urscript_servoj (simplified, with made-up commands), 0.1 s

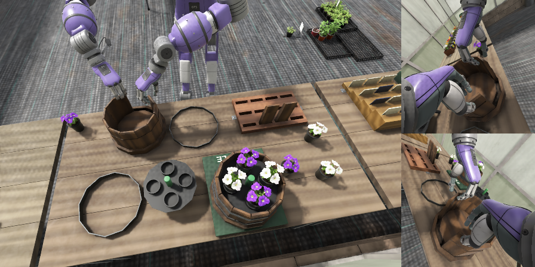R joints 90 65 -86 89 102 -45 -30, 522 -289 181, 2 2 -100, 71 70 3, 25, tips 15 27 125, 21 67 126, 4 67 125, -13 67 121. L joints 105 1 -109 67 89 -38 14, 537 -155 180, 1 2 -100, -57 82 1, 26, tips 15 -26 124, 22 -67 125, 4 -67 125, -13 -68 122. Torso joints 509. Base. Camera 1107 118 838, -51 -6 -86, -7 100 -3
right: servoj([1.5692, 1.1360, -1.5071, 1.5458, 1.7808, -0.7874, -0.5155])
right: rq_move(188)
right: set_thumb([0.015, 0.027, 0.125])
right: set_index([0.021, 0.067, 0.126])
right: set_middle([0.004, 0.067, 0.125])
right: set_ring([-0.013, 0.067, 0.121])
left: servoj([1.8361, 0.0224, -1.9005, 1.1670, 1.5494, -0.6566, 0.2467])
left: rq_move(186)
left: set_thumb([0.015, -0.026, 0.124])
left: set_index([0.022, -0.067, 0.125])
left: set_middle([0.004, -0.067, 0.125])
left: set_ring([-0.013, -0.068, 0.122])
set_torso([0.509])
set_base([0.000, 0.000, 0.0000])

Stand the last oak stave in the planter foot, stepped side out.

right: servoj([1.6712, 1.1070, -1.5768, 1.6623, 1.5979, -0.7744, -0.1727])
right: rq_move(187)
right: set_index([0.021, 0.066, 0.126])
right: set_ring([-0.013, 0.068, 0.121])
left: servoj([1.9014, 0.1133, -1.9087, 1.2600, 1.5193, -0.6804, 0.3586])
left: rq_move(184)
left: set_index([0.022, -0.068, 0.125])
set_base([0.000, 0.000, 0.0003])
